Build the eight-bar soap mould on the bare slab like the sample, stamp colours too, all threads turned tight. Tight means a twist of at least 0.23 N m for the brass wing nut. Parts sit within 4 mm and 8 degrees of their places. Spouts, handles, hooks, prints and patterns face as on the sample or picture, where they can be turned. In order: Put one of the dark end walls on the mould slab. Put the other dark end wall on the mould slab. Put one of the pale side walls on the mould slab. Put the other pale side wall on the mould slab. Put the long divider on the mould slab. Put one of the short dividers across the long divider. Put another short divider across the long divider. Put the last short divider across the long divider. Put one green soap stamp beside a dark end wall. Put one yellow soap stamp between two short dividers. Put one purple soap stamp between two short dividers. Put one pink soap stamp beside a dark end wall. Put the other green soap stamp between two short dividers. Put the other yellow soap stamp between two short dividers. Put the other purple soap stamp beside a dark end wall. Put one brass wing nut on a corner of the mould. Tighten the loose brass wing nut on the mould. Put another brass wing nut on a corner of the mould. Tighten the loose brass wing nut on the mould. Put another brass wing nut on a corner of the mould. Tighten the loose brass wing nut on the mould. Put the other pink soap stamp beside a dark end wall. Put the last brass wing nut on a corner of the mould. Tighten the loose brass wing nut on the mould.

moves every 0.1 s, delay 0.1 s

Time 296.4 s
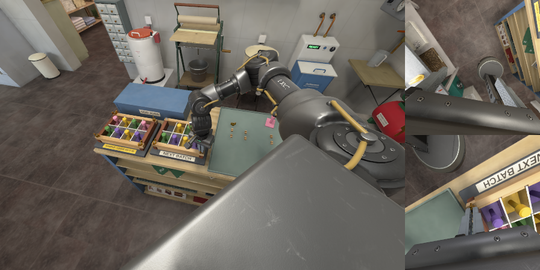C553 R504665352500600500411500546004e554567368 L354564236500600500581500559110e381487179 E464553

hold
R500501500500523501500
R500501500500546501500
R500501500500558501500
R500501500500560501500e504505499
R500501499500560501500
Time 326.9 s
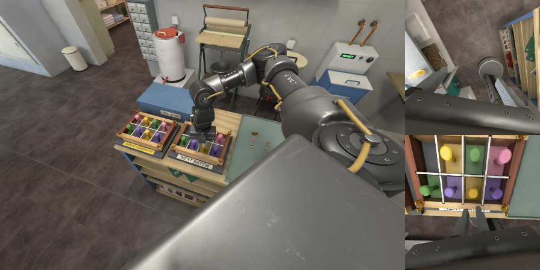C553 R508656353499600500600501492026e562562369 L354565236500600500581500559110e381487179 E464553

R555504514500506500500
R566504515500507500500
R568503515500506500500
R568503516500506500500
R566503517500507500500e561490473
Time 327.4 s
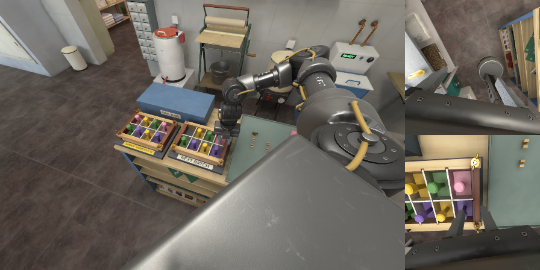C553 R539658361499600500598501481036e592561361 L354564236500600500581500559110e380487179 E464553

R565504517500507500500
R565504517500507500500
R567504516500506499500
R568504516500506500500
R568504516500507500500
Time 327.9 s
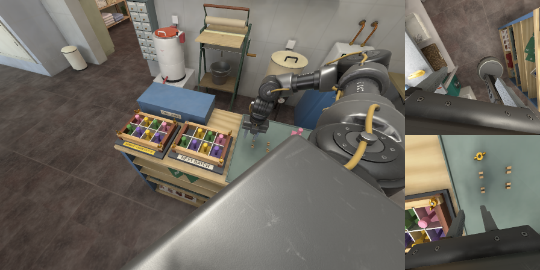C553 R569660368500600500596500471036e614557348 L354565236500600500581500559110e381487179 E464553

R566503517500507500500
R565503517500507499500
R567504517500507499500
R567504516501506500500
R567504516501506500500
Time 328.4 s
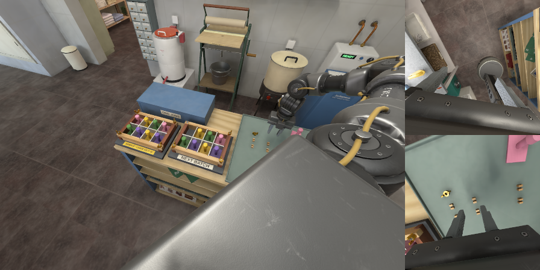C553 R607662377499600500591501459036e628554334 L354565236500600500581500559110e381487179 E464553

R566504516500507499500
R566504516500507499500
R561503516501506500500
R556503515501506500500
R542502511500504499500
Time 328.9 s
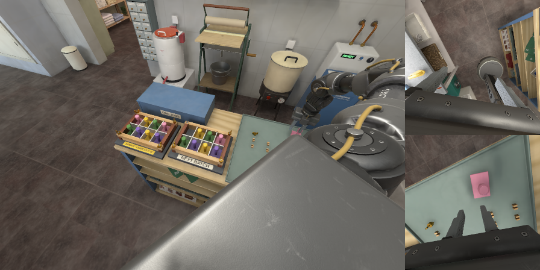C553 R638664385499600500586501449036e627556336 L354565236500600500581500559110e381487179 E464553

R527501507500502499500
R513501503
R504500501
hold
hold
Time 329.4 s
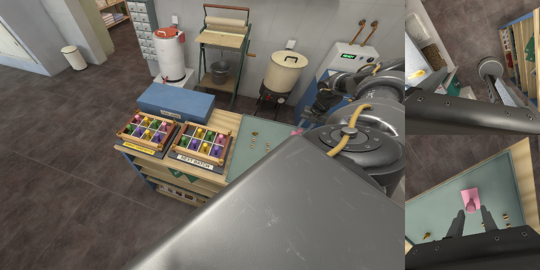C553 R646664387500600500585500447036e624559338 L354565236500600500581500559110e381487179 E464553

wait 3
R499500500500501500500
R499500500
hold
hold
R499507501
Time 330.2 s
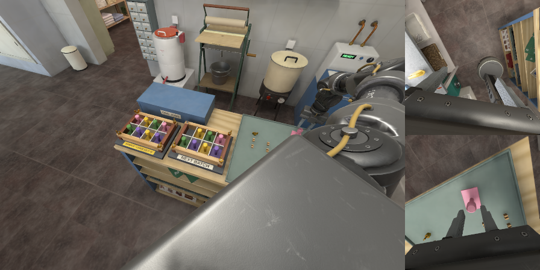C553 R645664387500600500585500447036e624559338 L354565236500600500581500559110e381487179 E464553

R499514502500499500500
R499517502
R499513501
R500508500
hold
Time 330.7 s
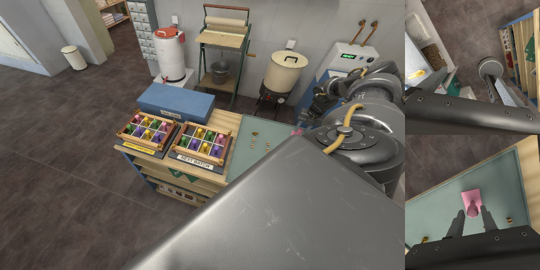C553 R645670387500600500585500447036e621563340 L354565236500600500581500559110e381487179 E464553

hold
hold
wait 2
R500500500500500500483
hold
hold
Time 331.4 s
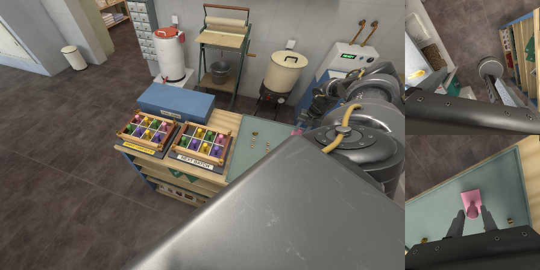C553 R645671387500600500585500447036e621563341 L354565236500600500581500559110e381487179 E464553

hold
hold
hold
R500498500500500500494
R500487500
R500474500
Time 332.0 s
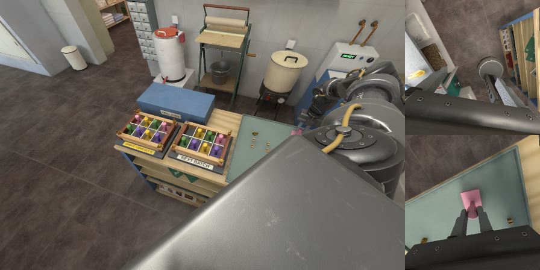C553 R645669387500600500585500447024e622562340 L354565236500600500581500559110e381487179 E464553

R500456500
R497442500
R485438499
R469444498499499500500
R450461500499498500500
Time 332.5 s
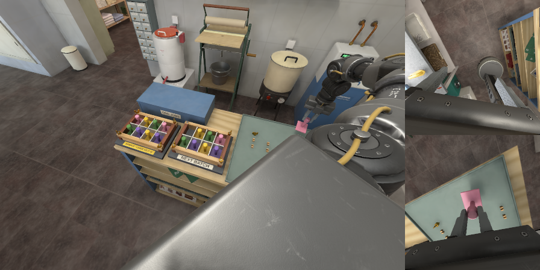C553 R641646388500600501585501447024e629553333 L354565236500600500581500559110e381487179 E464553

R437480501499497500500
R429493501
R427498501500497500500
R428500501500497501500
R429500500500497501500
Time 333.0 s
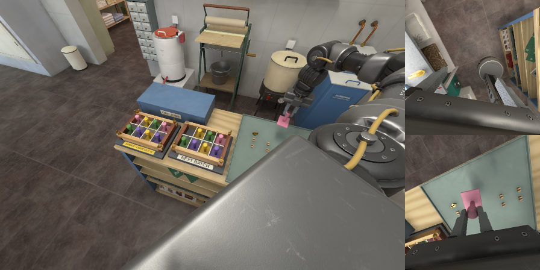C553 R606638388501600501588500452024e628551334 L354565236500600500581500559110e381487179 E464553

R428500500499498501500
R427500500499497500500
R429500501500497500500e467503532
R428500500500497500500e462499532
R429500500500497501500e457493532 Le500500500
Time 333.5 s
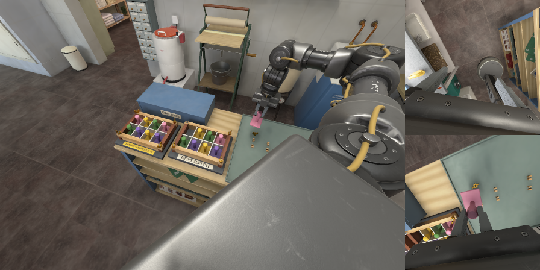C553 R574638388501600500590500456024e616554346 L354565236500600500581500559110e381487179 E464553

R428500500e450487533 Le500500499
R429499500500497500500e445480531
R430499500500497500500e442480528
R429499500500497500500e440487524
R430500501500498500500e438496519
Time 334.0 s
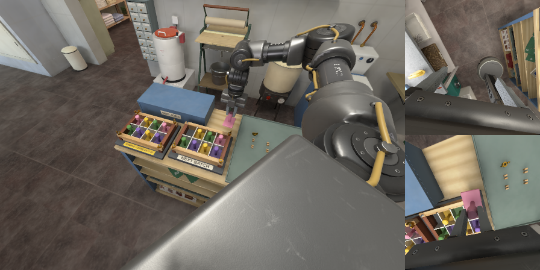C553 R534639388500600500592500460024e585547364 L354566236500600500581500559110e380488179 E464553

R428500501500497500500e437500516
R429500500500497501500e435502510
R430503500500497501500e435502506
R434509499
R443522500501498500500
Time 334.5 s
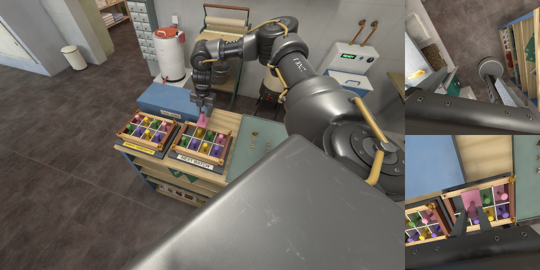C553 R499640389500600499594500465024e551547369 L354565236500600500581500559110e381487179 E464553

R458536500501498500500
R478536501
R493527501
R501514501
hold
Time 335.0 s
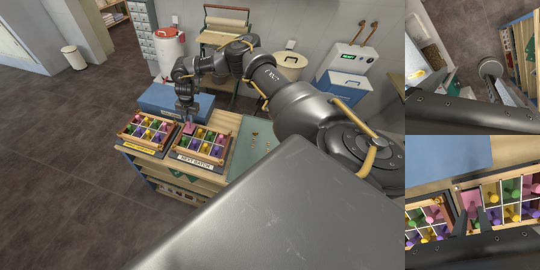C553 R487653389500600500594500466024e537556367 L354565236500600500581500559110e381487179 E464553

hold
hold
R500499500
R501501500
R501503501499500500500
